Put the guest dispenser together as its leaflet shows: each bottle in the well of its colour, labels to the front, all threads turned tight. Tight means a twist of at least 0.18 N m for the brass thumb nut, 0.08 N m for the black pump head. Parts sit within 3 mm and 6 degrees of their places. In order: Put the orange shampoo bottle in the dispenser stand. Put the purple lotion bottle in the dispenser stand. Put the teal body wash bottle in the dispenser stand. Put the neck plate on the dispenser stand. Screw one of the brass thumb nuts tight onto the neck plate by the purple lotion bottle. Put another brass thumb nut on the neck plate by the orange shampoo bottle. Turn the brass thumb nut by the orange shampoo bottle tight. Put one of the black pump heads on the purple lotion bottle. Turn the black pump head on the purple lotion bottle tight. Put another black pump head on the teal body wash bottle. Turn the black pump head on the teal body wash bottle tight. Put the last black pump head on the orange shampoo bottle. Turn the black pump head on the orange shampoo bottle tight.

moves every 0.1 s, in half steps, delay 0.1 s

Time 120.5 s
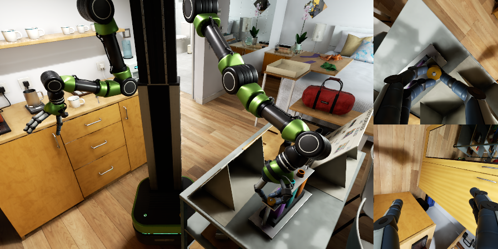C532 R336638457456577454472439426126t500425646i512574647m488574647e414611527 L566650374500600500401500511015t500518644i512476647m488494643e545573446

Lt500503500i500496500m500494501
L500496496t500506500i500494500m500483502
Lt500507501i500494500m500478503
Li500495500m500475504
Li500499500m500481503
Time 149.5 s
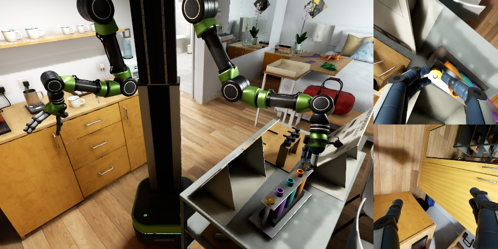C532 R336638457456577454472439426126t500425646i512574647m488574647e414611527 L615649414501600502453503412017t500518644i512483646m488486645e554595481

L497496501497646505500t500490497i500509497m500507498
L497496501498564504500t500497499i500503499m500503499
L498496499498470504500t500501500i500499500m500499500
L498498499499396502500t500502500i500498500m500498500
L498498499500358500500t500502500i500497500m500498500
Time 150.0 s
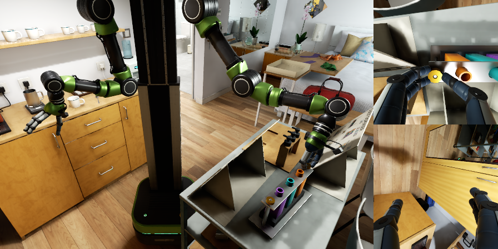C532 R336638457456577454472439426126t500425646i512574647m488574647e414611527 L615649414501600501428501431021t500521644i512481646m488483646e559591478

L497498501498344499500
L496496503498340499500
L497496501496338498500m500501499
L498496499496346498500t500502501i500503500m500501500
L498496499496388495500t500499500i500502500m500501500
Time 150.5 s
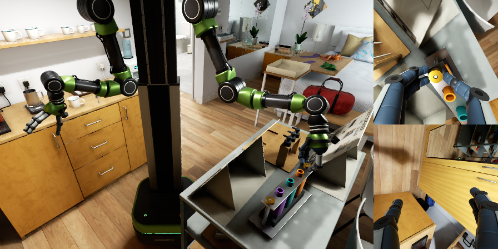C532 R336638457455577454472439426126t500425646i512574647m488574647e414611527 L615649414499600502527503404024t500522644i512479646m488482646e545601485

L498496499496444495500t500489497i500509498m500508498
L498496499499522497500t500478491i500516494m500516494
L497498501500588500500t500476488i500519492m500519492
L497498501500632500500t500483493i500514495m500513495
L496496503497652501500t500485494m500512496
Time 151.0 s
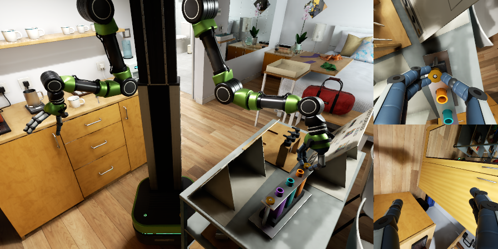C532 R336638457456577454472439426126t500425646i512574647m488574647e414611527 L615649413500600502516502401016t500517643i512483645m488486645e546601485

L496496503497660501500t500484494i500514495m500513495
L497496501496662503500i500515495
L497496501496662503500i500514495
L497496501497654505500
L497496501497614505500t500485495i500513496m500512496
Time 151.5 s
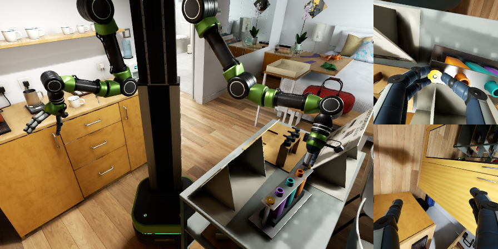C532 R336638457456577454472439426126t500425646i512574647m488574647e414611527 L615649414502600501420502439016t500518643i512483646m488486645e560589477

hold
Lt500486495i500512496m500511496
Lt500488495i500511496
Lt500489496i500510496m500510497
L496496500500502500500t500490496m500509497
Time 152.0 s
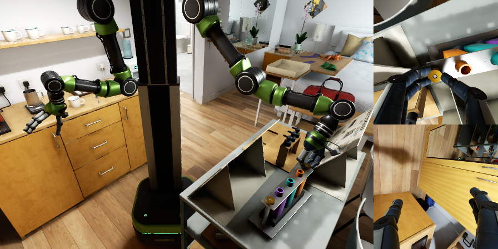C532 R336638457456577454472439426126t500425646i512574647m488574647e414611527 L615649414500600500407500464017t500518644i512483646m488485646e564584473

Lt500491497i500509497m500508497
hold
Lt500493498i500507498m500506498
Lt500498499i500502499m500502499
Lt500501500i500499500m500499500
L498498499t500502500i500498500m500498500
Lt500503500i500498500m500498500
hold
Lt500501500
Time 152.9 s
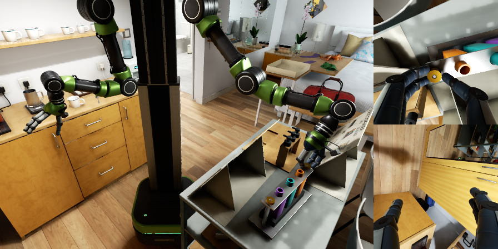C532 R336638457455577454472439426126t500425646i512574647m488574647e414611527 L615649414500600500406500465024t500521644i512479646m488481646e564584473

Lt500499500
L497496501500492500500t500499500
L497498501500452500500
L499498502501404498500
L498498504501366498500
L496496503498348499500m500501499
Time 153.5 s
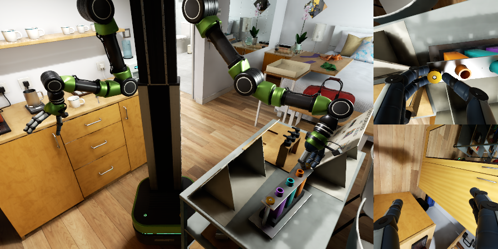C532 R336638457455577454472439426126t500425646i512574647m488574647e414611527 L615649413500600501421501439023t500520644i512479646m488481646e559590477

L496496503498342499500
L497496501496340498500
L497498501496338498500
L498498499496346498500t500503501i500504500m500501501
L498496499495388497500t500496499i500504499m500502500
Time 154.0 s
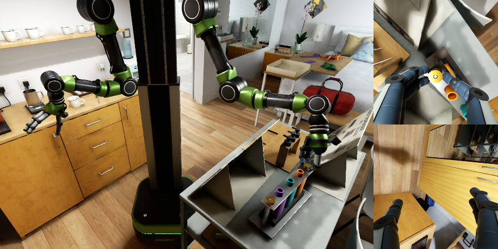C532 R336638457455577454472439426126t500425646i512574647m488574647e414611527 L615649414499600502517502402024t500521644i512479646m488482645e545601485

L499496497497446496500t500485495i500512496m500510497
L498496499499524497500t500475489i500519492m500518493
L497498501500588500500t500479491i500518493m500515494
L496498503500632500500t500486495i500515495m500511497
L496496503497652501500t500488496i500512496m500508497
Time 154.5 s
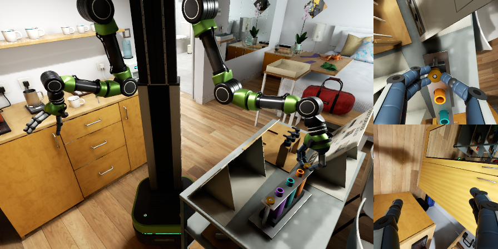C532 R336638457456577454472439426126t500425646i512574647m488574647e414611527 L615649413500600501534501406016t500517643i512482646m488485645e544602485

L496496503497660501500t500487495i500513496m500509497
L497496501496662503500t500486495
L497496501498662504500t500485494i500514495m500510496
L497496501497646505500t500489496i500510496m500507497
L497496501497566505500t500496499i500503499m500503499
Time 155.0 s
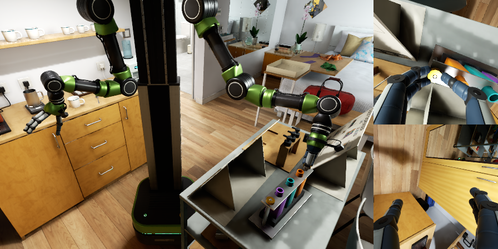C532 R336638457456577454472439426126t500425646i512574647m488574647e414611527 L615649414502600502427502432017t500518644i512483646m488485645e560589476

L498496499498470504500t500501500i500499500m500499500
L498496499499396502500t500502500i500498500m500498500
L498498499500358500500t500502500i500498500m500498500
L497498501498344499500i500498500
L497498501498340499500
